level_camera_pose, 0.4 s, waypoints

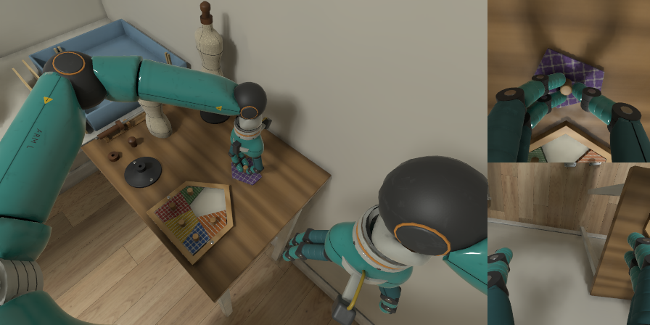R 143 412 88, 0 100 0, -85 0 53, 126, tips 0 -75 146, 12 74 147, -12 74 147. L 16 592 399, 0 100 0, 72 0 -70, 5, tips 0 12 146, 12 -12 147, -12 -10 147. Base. Camera 1418, 1 82 57, 100 -2 0
R536603272500600500415500553126t500500500i500500500m500500500 L504648350500600500572500430005t500500500i500500500m500500500 B500500500

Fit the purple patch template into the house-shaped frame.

L504646350500600500572500430000t500492496i500506497m500507497
